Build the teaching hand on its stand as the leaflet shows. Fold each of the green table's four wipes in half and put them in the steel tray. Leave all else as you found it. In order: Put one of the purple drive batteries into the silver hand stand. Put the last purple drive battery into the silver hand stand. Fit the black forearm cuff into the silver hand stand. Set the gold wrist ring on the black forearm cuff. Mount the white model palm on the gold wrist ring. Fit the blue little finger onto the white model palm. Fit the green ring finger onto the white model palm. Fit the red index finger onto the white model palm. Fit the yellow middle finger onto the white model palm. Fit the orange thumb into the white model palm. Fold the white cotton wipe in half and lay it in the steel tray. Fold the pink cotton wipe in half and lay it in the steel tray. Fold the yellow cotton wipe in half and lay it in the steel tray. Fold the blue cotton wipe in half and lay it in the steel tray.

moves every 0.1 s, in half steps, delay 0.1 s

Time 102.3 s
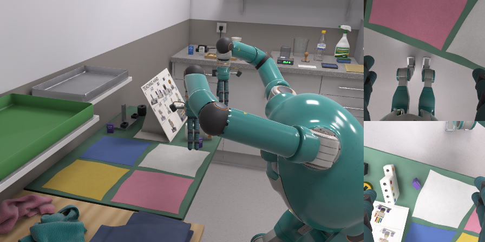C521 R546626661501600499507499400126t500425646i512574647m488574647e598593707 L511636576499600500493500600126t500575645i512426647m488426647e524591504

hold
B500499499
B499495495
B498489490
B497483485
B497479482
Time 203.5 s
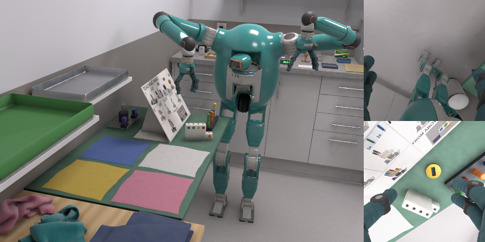C521 R511642724499600500578500562074t500454645i512545647m488545647e473561782 L650601720500600499404500472126t500575645i512426647m488426647e714570745

R527586491498488499500
R520588494498492499500
R515582495498496499500
R511574498500496500500
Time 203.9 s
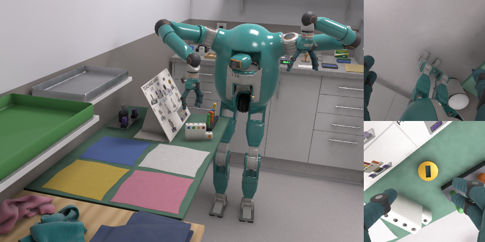C521 R516661722500600500573500568074t500454645i512545647m488545647e476571775 L649601720500600500404500472126t500575645i512426647m488426647e714570745

R506556499
R501536498498498499500
R500518500
R500506500
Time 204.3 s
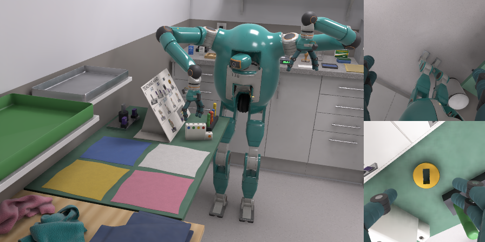C521 R517672722500600500572500570074t500454645i512545647m488545647e477576773 L649601719500600500404500472126t500575645i512426647m488426647e714570745

Re503494495
hold
hold
hold
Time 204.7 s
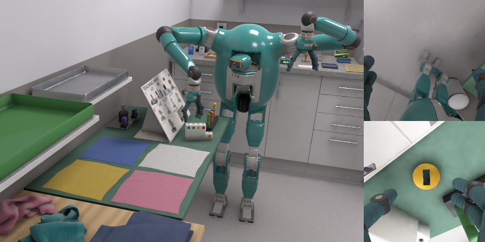C521 R518672722500600500572500570074t500454645i512545647m488545647e477575772 L649601719500600500404500472126t500575645i512426647m488426647e714570745

hold
R500506500t500504501i500498500m500498500
R500512500t500514499i500490499m500490499
R499518502t500504500i500497500m500497500
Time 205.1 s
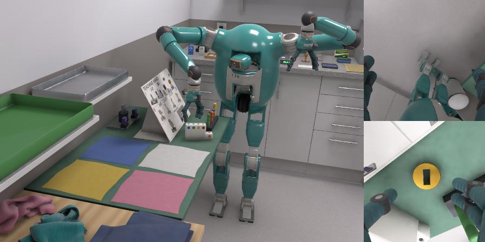C521 R517673722500600500572500570070t500456645i512544647m488544646e477576772 L649601720500600500404500472126t500575645i512426647m488426647e714570745

R501522503t500514498i500488499m500488499
R502528501500502500500t500495500i500502500m500502500
R499532502
R499532502501502503500t500492501
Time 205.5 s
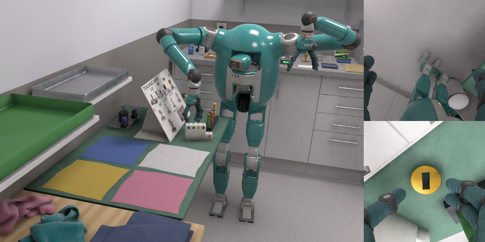C521 R518678722500600500572500569056t500464645i512537646m488537646e478579771 L649601720500600500404500472126t500575645i512426647m488426647e714570745

R501526503
R502520501
R500514500
R500510500
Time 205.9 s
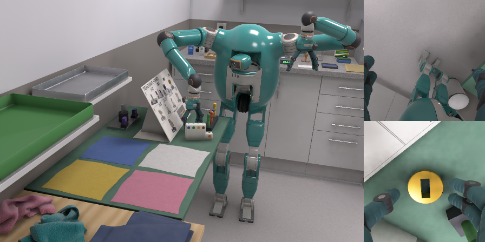C521 R518683722499600500573501569066t500458645i512541646m488540646e479582769 L649601720500600500404500472126t500575645i512426647m488426647e714570745

R499510502
R499508502
R500506500
R501504498
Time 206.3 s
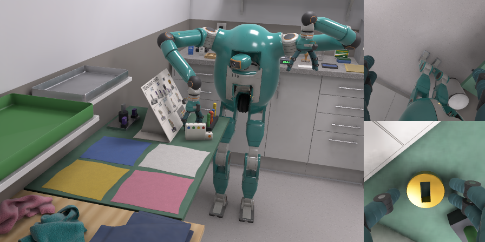C521 R517685723499600500573501569066t500458645i512541646m488541646e479583769 L649601720500600500404500472126t500575645i512426647m488426647e714570745

R500504500
R500502500
hold
Rt500504500i500496500m500496500
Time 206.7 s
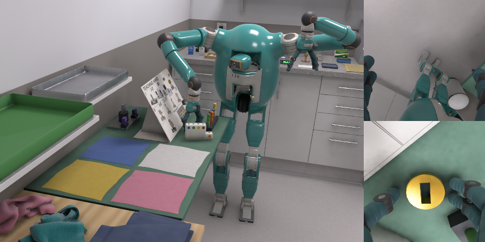C521 R517686723499600500573501569065t500458645i512541646m488540646e479583769 L649601720500600500404500472126t500575645i512426647m488426647e714570745

Rt500505500i500495500m500495500
Rt500505500i500495500
Rt500505500i500495500m500495500
Rt500505500i500495500m500495500
Rt500505500i500495500
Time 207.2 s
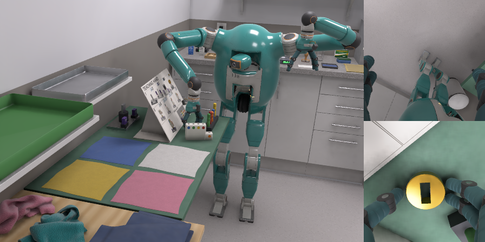C521 R518686723499600500573501569053t500464645i512535646m488535646e479583769 L649601720500600500404500472126t500575645i512426647m488426647e714570745

Rt500505500i500495500m500496500
Rt500505500i500501500m500496500
Rt500499500i500501500m500496500
Rt500506499i500495500
Rt500518495i500486497m500488497
Rt500529489i500478494m500480494
Rt500530488i500476493m500477493
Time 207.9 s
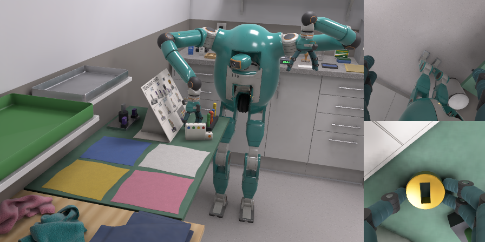C521 R518686722499600500573501569044t500470645i512532646m488530646e479583769 L649601720500600500404500472126t500575645i512426647m488426647e714570745

Rt500530488i500475493m500477493
Rm500476493
Rt500529489
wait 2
R500486500
R500470500
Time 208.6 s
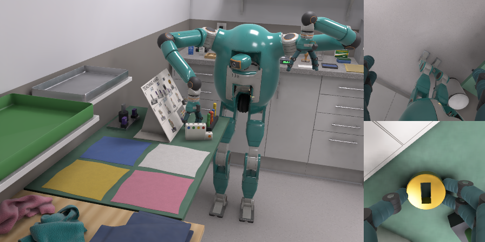C521 R517686723499600500573501569043t500471645i512532646m488530646e479583769 L649601720500600500404500472126t500575645i512426647m488426647e714570745

R500450500499502497500
R500434500
R497420498e491452518
R494414501500502500500e491448521
